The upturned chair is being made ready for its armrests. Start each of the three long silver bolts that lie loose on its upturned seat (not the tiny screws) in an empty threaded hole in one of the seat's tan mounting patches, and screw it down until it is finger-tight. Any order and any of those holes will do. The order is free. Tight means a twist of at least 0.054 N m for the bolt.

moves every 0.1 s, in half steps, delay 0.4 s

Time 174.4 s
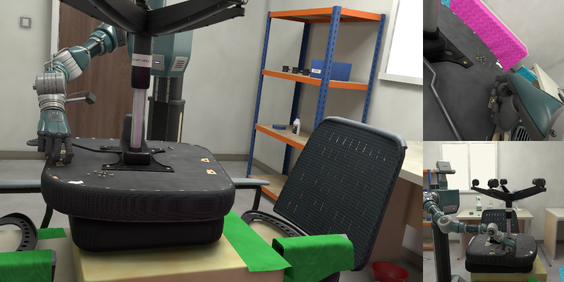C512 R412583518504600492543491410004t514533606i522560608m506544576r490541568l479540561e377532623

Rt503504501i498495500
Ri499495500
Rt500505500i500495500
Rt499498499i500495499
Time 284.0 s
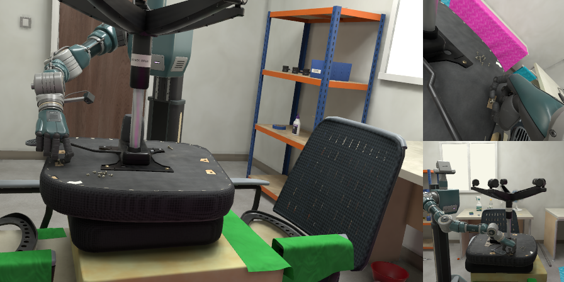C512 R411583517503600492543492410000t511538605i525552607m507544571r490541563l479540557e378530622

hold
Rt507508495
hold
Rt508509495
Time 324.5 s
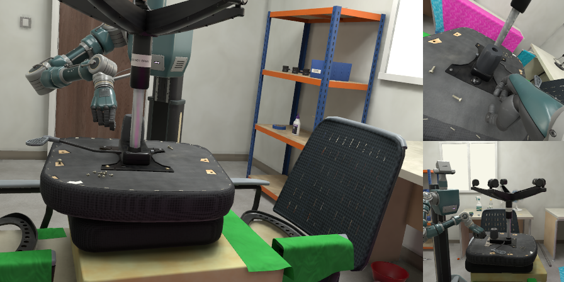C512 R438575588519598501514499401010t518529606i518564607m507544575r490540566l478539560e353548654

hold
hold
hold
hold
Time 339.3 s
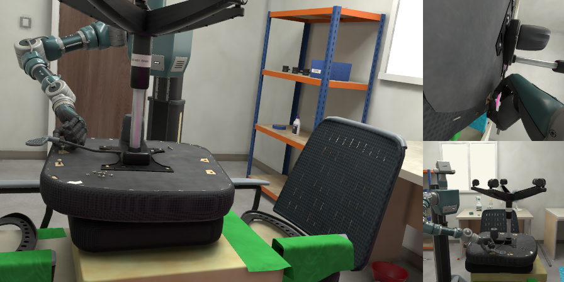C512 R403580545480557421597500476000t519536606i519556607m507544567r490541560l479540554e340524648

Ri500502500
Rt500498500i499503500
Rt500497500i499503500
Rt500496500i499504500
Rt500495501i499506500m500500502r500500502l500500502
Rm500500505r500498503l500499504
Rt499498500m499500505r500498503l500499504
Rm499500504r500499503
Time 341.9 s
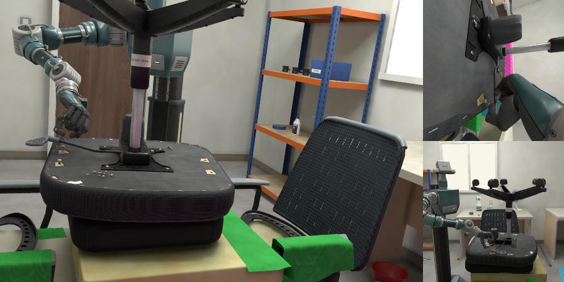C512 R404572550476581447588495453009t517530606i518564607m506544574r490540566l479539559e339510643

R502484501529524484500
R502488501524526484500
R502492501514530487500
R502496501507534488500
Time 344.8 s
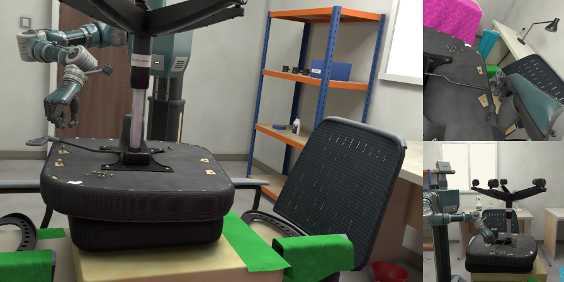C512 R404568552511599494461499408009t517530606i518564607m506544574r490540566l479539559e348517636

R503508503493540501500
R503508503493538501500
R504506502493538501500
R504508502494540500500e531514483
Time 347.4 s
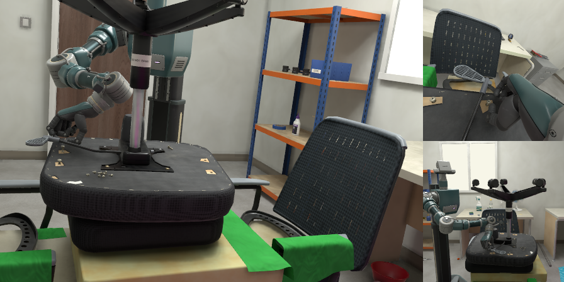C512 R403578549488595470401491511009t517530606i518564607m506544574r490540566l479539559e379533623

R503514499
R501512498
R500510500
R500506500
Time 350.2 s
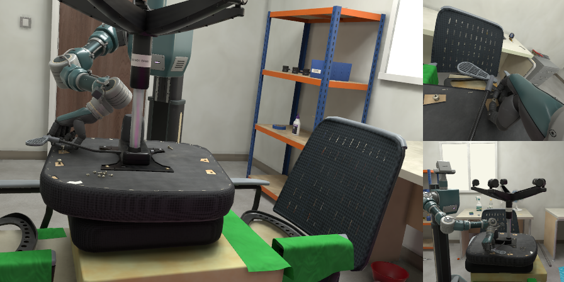C512 R403582547488595470401491511000t518535606i519556608m506544571r490540563l479539557e381533622

Rm500500497r500501498l500501498
hold
hold
Rr500501499
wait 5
Ri500500499m500500501r500500501l500500501
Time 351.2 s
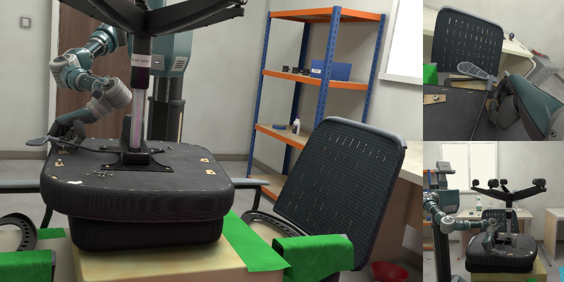C512 R403582547488595470401491511000t518535606i519556608m506544566r490541559l478540554e381533622

Rt500498500i500504500m500500502r500500502l500500502
Rt499498500i501504500m500500503r500500503
Rt496498500i504502500m500500503l500500502
Rt493500500i507499500m500500503r500499502l501499502
Rt492502500i508497500r500499502
Rt494503500i505497500m500500502l500500502
Rt498504500i501496500r500500502l500500501
Rt502505499i498494499l500500501
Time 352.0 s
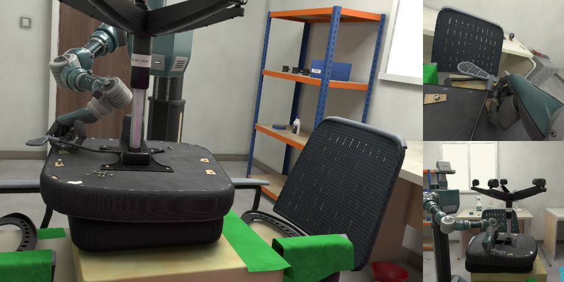C512 R403582547488595471401491511003t513533606i524559608m506544570r490541563l479540557e381533622

Rt504506499i497493499m500500501
Rt505504499i498495498
Ri498497499l500500501
Rt503500499i498498498
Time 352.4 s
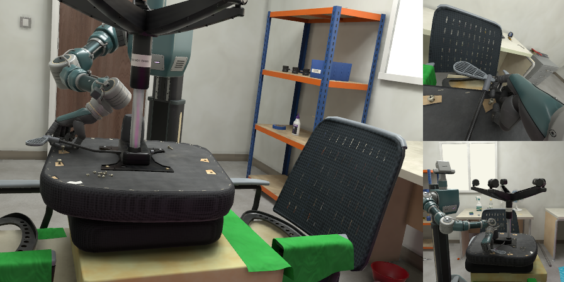C512 R402582548488595470401491513000t509537606i526555608m506544572r490540565l479539558e381534623

Rt504500499m500500501r500500501
Rt505500500i497498498
Rt506500500i497498498
Rt507500500i497498498
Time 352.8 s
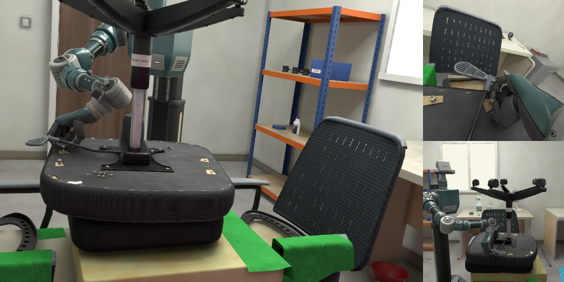C512 R403582548488595470401491512000t512540605i524553609m506544573r490541565l478539559e381533622

Rt507500500
Rt507500500
Rt506496501i499502500
Rt506495501i499505501
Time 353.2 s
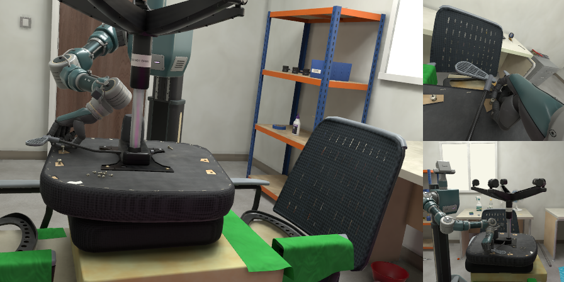C512 R403582548488595471401491511000t512539604i520554608m506544573r490540566l478539559e381533622

Ri499505500
R502498501t498498500i502503500
Rt494500500i506500500
R503498503t490501500i508497500
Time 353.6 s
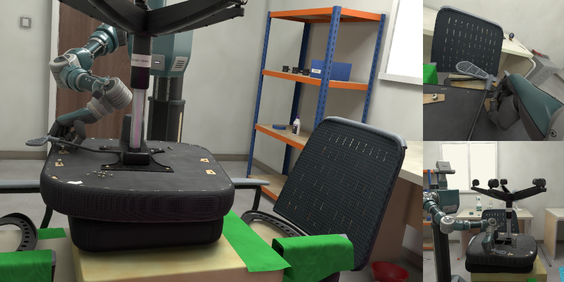C512 R403582547488595470401491511001t518535605i519558609m506544573r490540566l478539559e381533622

Rt491502500i507496500
Rt495503500i503496499
Rt501504500i500494499
R506494492t504506499i497493498
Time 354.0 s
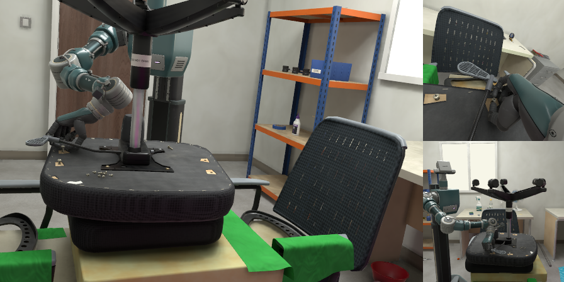C512 R403582547488595470401491511003t513533606i524559609m506544573r490540566l478539559e381533622

Rt505505499
R508496492t504503499
Rt503501500i498497499
Rt503500500
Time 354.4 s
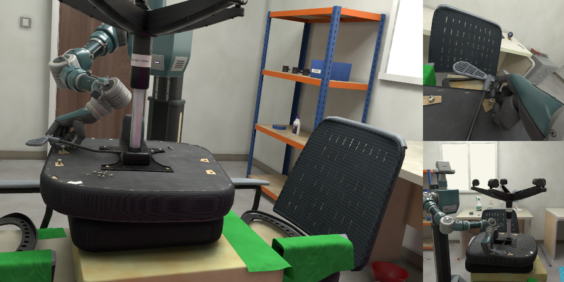C512 R403582548488595470401491513000t510538605i525554608m506544573r490540566l478539559e380534623

Rt504500500i497498498
Rt505499499
Rt506499500i496497498
Rt507500500i497497498
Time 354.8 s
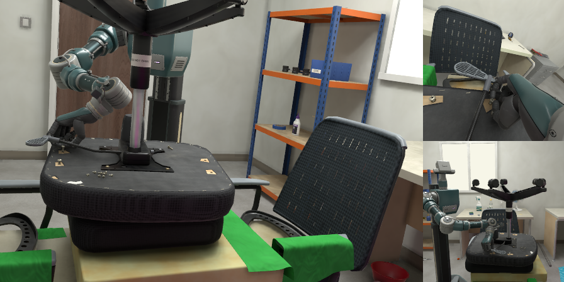C512 R403582548488595470401491512000t512540605i524554609m506544573r490540566l478539559e381533622

hold
R503498497t504497501i499500500
Ri500503499
Rt502496500i499505500
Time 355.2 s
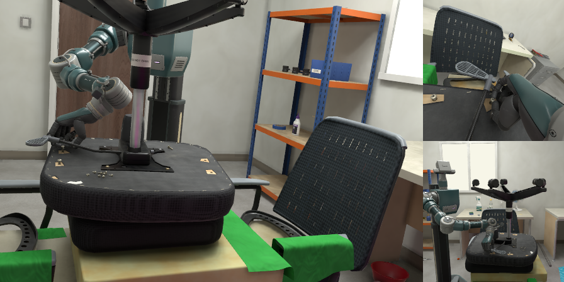C512 R403582548488595470401491511000t515537605i519555609m506544573r490540566l478539559e381533622

R503498499t500498500i501504500
Rt495499500i504501500
Rt492501500i508498500
Rt490502500i508496500
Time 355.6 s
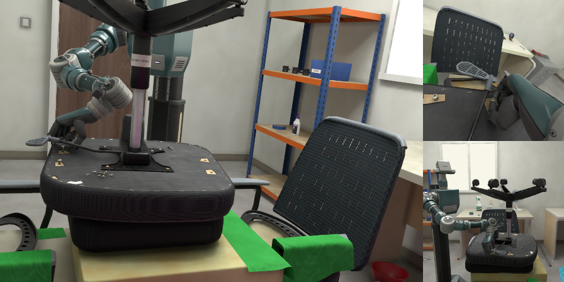C512 R403582547488595470401491511002t519534606i518559608m506544573r490540566l478539559e381533622

Rt494502500i505496500
R503496497t499504500i501495499
Rt503505499i498494498
Rt505506499i497493498
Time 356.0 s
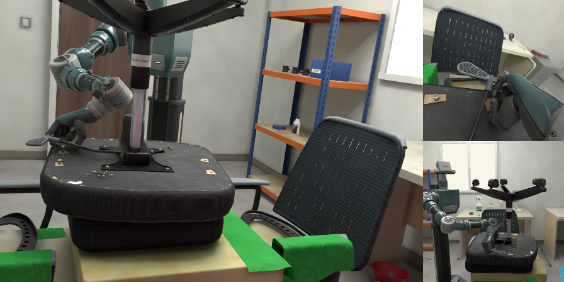C512 R403582548488595471401491512003t511534606i525559609m506544573r490540566l478539559e381533622

R508496492t504503499i498496499
hold
Rt503500499i498498498
Ri497498498
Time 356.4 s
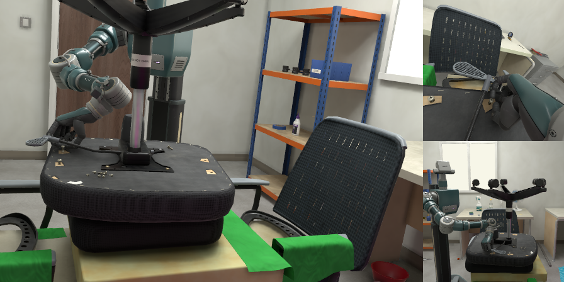C512 R403582548488595470401491513000t512539605i525553608m506544573r490540566l478539559e381533622

Rt505500500
Ri497497498
Rt506500500i497497498
Rt507500500
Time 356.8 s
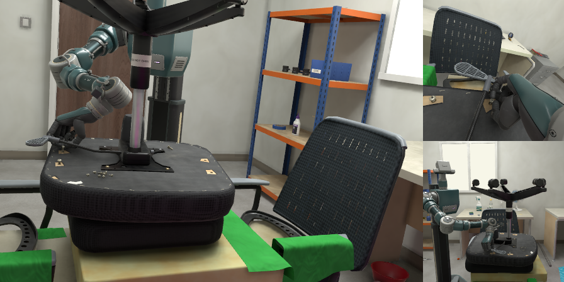C512 R403582548488595470401491512000t512539604i523555609m506544573r490540566l478539559e381533622

hold
Rt505496501i499502500
Rt505494501i499506500
Ri500505500
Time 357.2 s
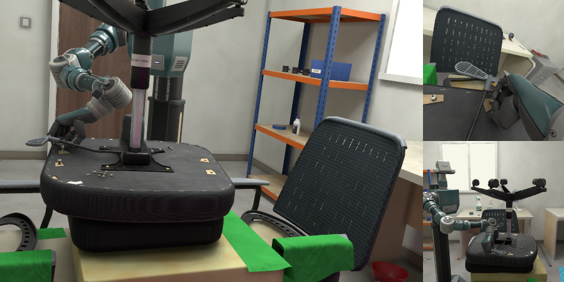C512 R403582548488595471401491511000t514539604i519555608m506544573r490540566l478539559e381533622

R502498501t498498500i503502500
Rt493500500i507499500
Rt490501500i509497500
Rt492502501i506496500
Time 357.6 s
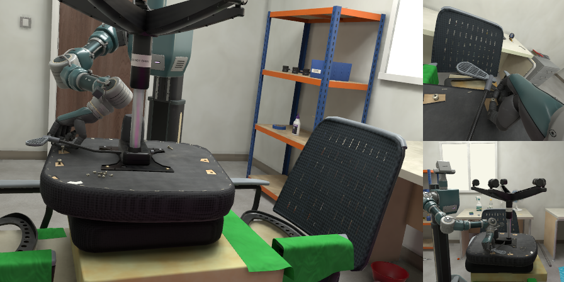C512 R404582547488595470401491511003t519534605i518560608m506544573r490540566l478539559e381533622

Rt496503501i502496500
Rt501505499i499495499
R503498493t504506499i497494499
Rt505504499
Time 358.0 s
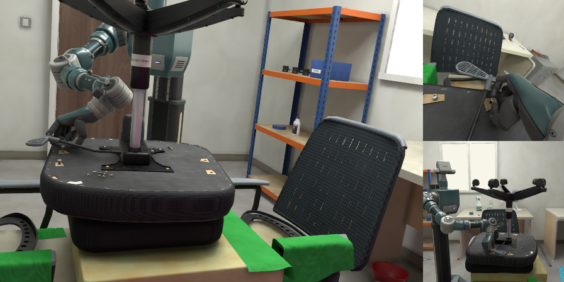C512 R403582548488595470401491512001t510534605i526557608m506544573r490540566l478539559e381533622

hold
Rt503500499i498498498
Rt504500499
Ri497498498
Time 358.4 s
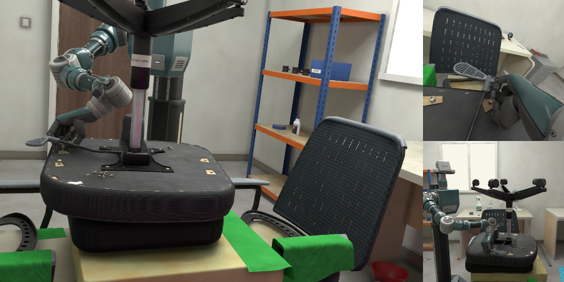C512 R403581548488594470401491512000t512540605i524553608m506544573r490540566l478539559e381533622

Rt505500500
R505500498t506500500i497498499
Rt506501500
Rt506501500
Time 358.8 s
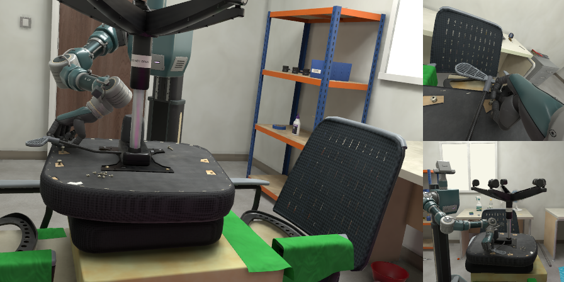C512 R403581548488595470401491512000t513539604i523554608m506544573r490540566l478539559e381533622

Rt504498501i499501501
Rt503497500i499504500
Rt503496500i499505500
R502500501t499497500i501504500
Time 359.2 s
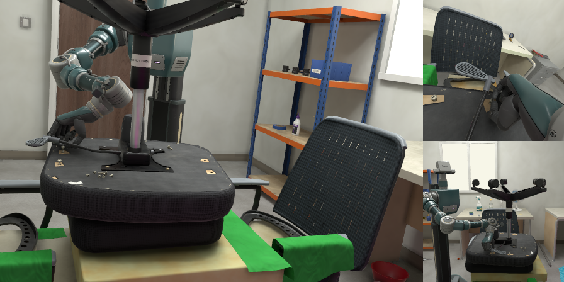C512 R403581548488595470401491511000t516537605i519555608m506544573r490540566l478539559e381533622

Rt494499500i505501500
Rt491501500i508498500
Rt491502500i508497500
R502498501t495503500i504496500
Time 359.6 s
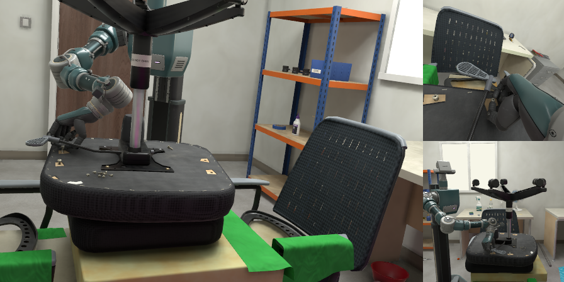C512 R404581547488595470401491511005t518532606i519560608m506544573r490540566l478539559e381533622

Rt500504499i501495499
Rt504506499i498494499
R505498493t504506499i497494499
Rt504503500i498496499
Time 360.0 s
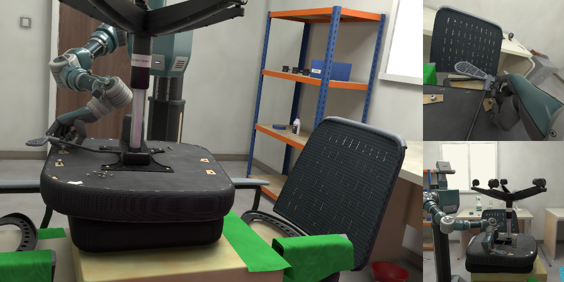C512 R403581549488595470401491512001t509534606i526556608m506544573r490540566l478539559e380533622

Ri498498499
R509498495t503500500
R506498496t504500499i497498498
Rt505499500i497498499
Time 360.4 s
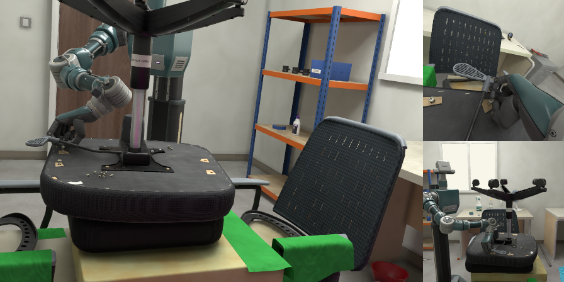C512 R403581548488595470401491513000t512540605i524552608m506544573r490540566l478539559e380533622

Rt506499500i497498499
Rt506500499i497498499
R508500497t506501499
Rt506502499
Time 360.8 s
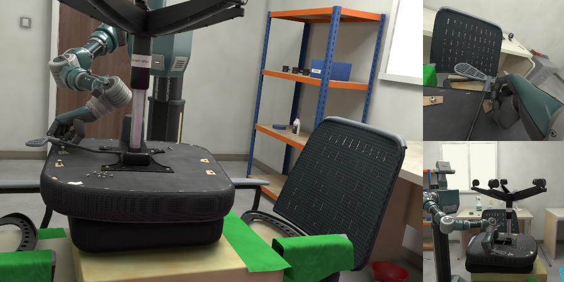C512 R403581548488595470401491511000t512539605i522553608m506544573r490540566l478539559e380533622

Rt504497500i499504501
R505500498t504496500i499506501
Rt502496500i500506501
Rt497498500i504503500
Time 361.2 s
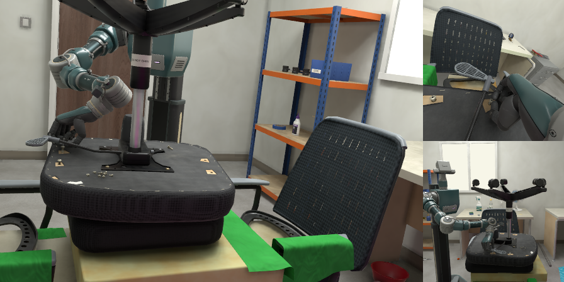C512 R403581548488595470401491511000t516537606i519554607m506544573r490540566l478539559e381533622

Rt492500500i507499500
R501498503t491502500i509497500
R499500502t493502500i505496500
R501498498t498503500i502496500
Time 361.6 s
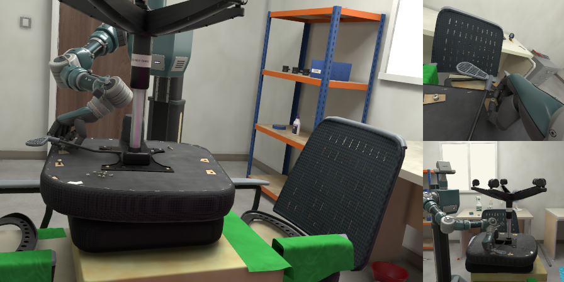C512 R404581547488595470401491511004t518533606i519560608m506544573r490540566l478539559e381533622

Rt502505499i498495499
Rt504506499i497494499
R505498493t504504500
Rt503502500i498497499
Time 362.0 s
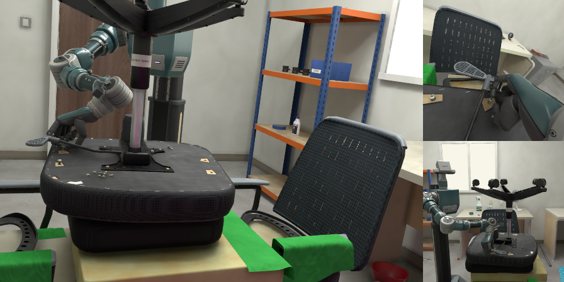C512 R403581549488595470401491512000t509535606i526555608m506544573r490540566l478539559e381533622

Rt503501500
Rt504500499i498498498
Rt505500499i497498499
Rt506500499i497498499
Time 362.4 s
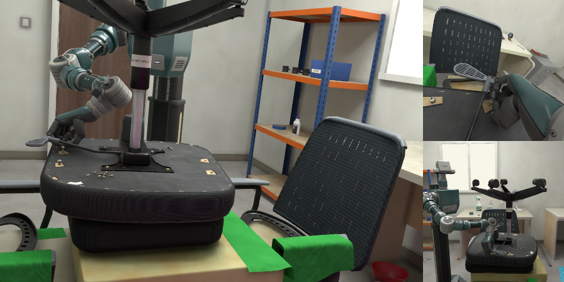C512 R403581548488595470401491512000t512539605i524553608m506544573r490540566l478539559e381533622

Rt506500499i497498499
Rt507501499
hold
Rt504501499i499499500
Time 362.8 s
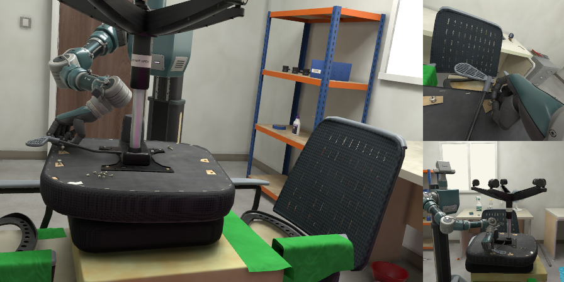C512 R403581548488595470401491511000t513538605i521554607m506544573r490540566l478539559e380533622

Rt504499499i499503501
Rt504497500i499506502
Rt503496500
R502500501i500504501
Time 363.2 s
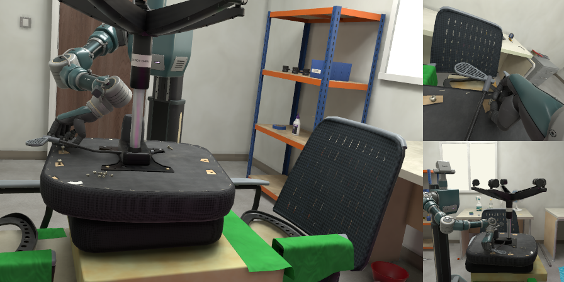C512 R403581548488595470401491511000t516536606i519554607m506544573r490540566l478539559e380533622

hold
Rt499500500i501501500
Rt499500500i500501500
hold
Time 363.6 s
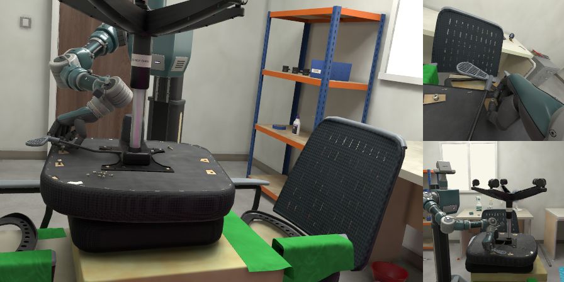C512 R404581547488595470401491511004t519532606i518560609m506544573r490540566l478539559e381533622

Ri499501499m500500501
Rt499499501i499501499
hold
R501500498498500499500
R500502494
hold
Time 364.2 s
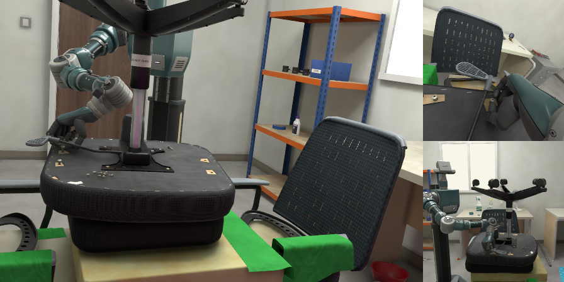C512 R404581547488595470401491511006t518532606i518561608m506544574r490540566l478539559e381533622

hold
hold
hold
R501500503t500501500
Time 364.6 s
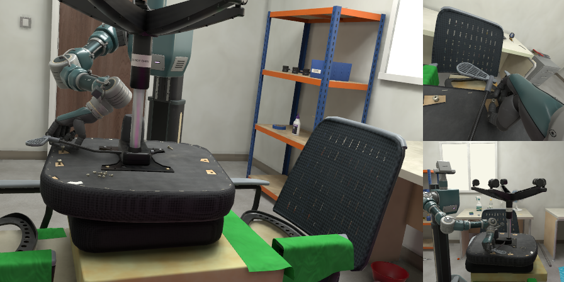C512 R403582546488595470401491511007t517531607i518562608m506544574r490540566l478539559e381533622

Rt500505500i500495500
hold
Ri500495500
Rt500498500i500495500
Ri500497500
Rt501500498i501498498m500500499
Rt501502498m500500497r500500497l501500497
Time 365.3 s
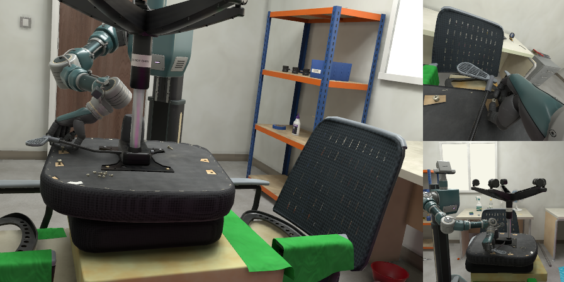C512 R403582547488595470401491511001t517535607i518558608m506544574r490540566l478539559e381533622

Rt501504498i501497498
Rt500503499i500497499m500500497
Rt500502500m500500497r500500497l500500498
Rm500500497l500500498
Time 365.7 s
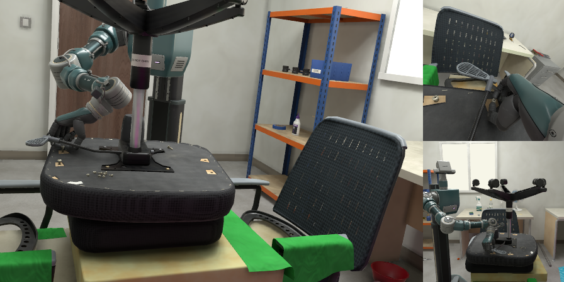C512 R403582547488595470401491511002t518533606i519556608m506544574r490540566l478539559e381533622

Rm500500497r499500497
Rm500500497r499501498l500501498
hold
hold
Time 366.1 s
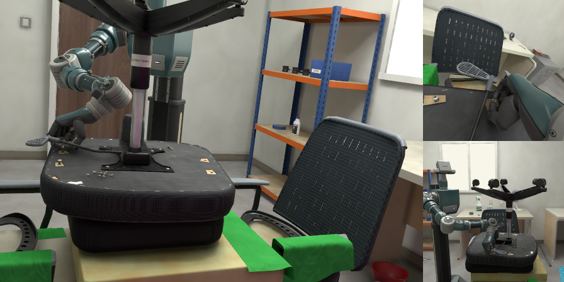C512 R403582547488595470401491511000t518534606i519556608m506544569r491540561l479539556e381533622

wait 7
Rt500503499m500500501r500500501l500500501
Rt500500499i500503500m500500502r500500502
Rt500498500i500505500m500500503r500500503l500500502
Rt498498500i503504500m500500503l501499502
Rt494499500i506501500m500500503r500500502l501499502
Rt491501500i508498500r500500502
Rt492502500i506497500m500500502l500500502
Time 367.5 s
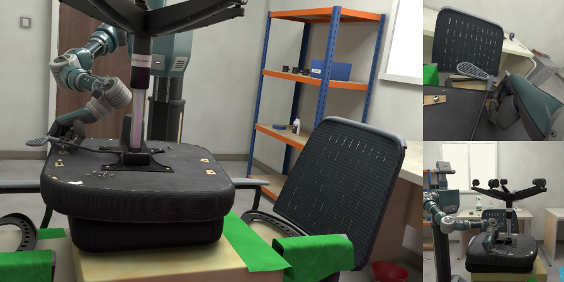C512 R403582547488595470401492511001t518534606i519557608m506544568r490541561l478541555e381533622

R503498499t496502500i503496500r500500502
Rt501504500i499494499
R508494492500498500500t504506499i497493498m500500501
Rt505505499i497494498
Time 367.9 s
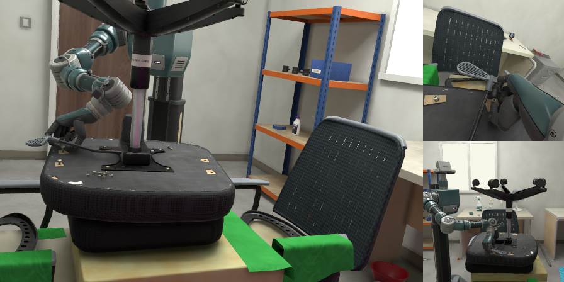C512 R403582547488595470401491512003t509534606i526559608m506544571r490541564l479540557e381534622

R509496493r500500501
Rt504501499
Rt504501499i498497498m500500501l501500501
Rt505501499i497498498
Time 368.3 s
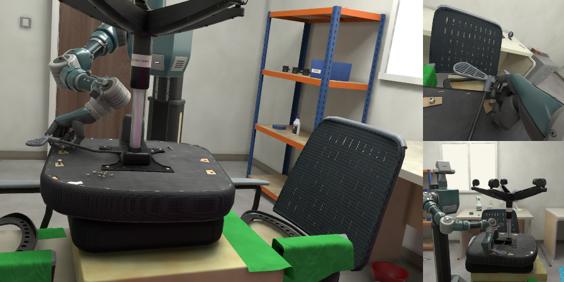C512 R403582547489595470401492513000t510538606i525554607m506543572r490541565l478540558e381534622

Rt506501499
Rt507501500i497498499
Rt508500500
Ri498497499
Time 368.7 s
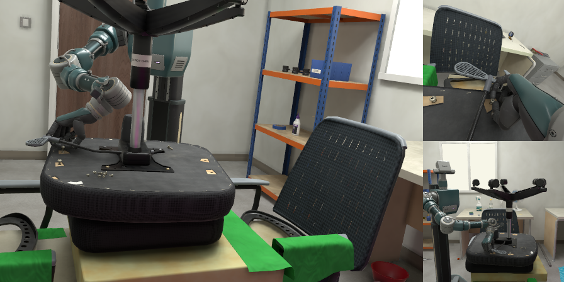C512 R403582547489595470401492512000t511538605i524554608m506543573r490541566l479540559e381534622

Rt505497501i499501500
Rt503498500i499502499
R502498501t502497500i499504500
Rt500498500i501503500
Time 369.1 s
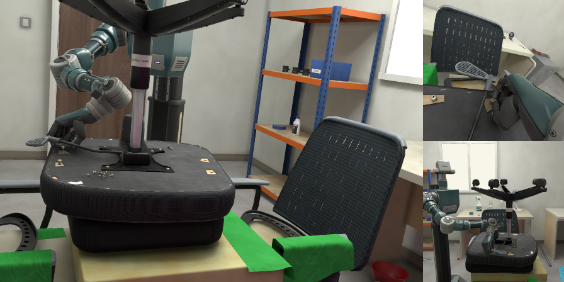C512 R403582547489595470401492511000t516536606i519556608m506543573r490541566l479540559e381533622

Rt495499500i504502500
Rt491501500i508499500
Rt490502500i508497500
Rt494502500i505496499
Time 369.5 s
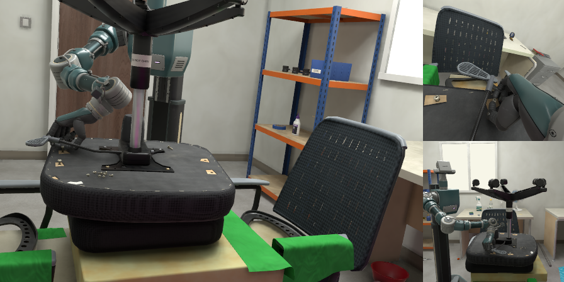C512 R404582546489595470401492511004t519533606i518560608m506543574r490541566l479540559e381533622

Rt499503500i501494499
R505494493t503505499i498493498
R508494492t505506499i497493499
Rt504504499
